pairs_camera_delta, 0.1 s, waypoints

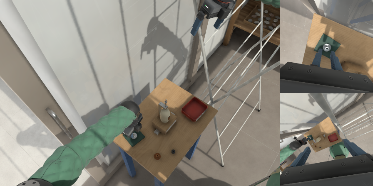R 248 -245 904, -20 56 81, 84 -33 43, 110. L -32 186 1128, 6 54 84, 54 -72 43, 27. Camera 1100, -6 -54 -84

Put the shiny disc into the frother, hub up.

R: position x=+0 y=+0 z=-1 rotation rx=+0.0 ry=+0.0 rz=+0.0 | L: position x=+0 y=+10 z=+21 rotation rx=+0.1 ry=+0.0 rz=+0.1
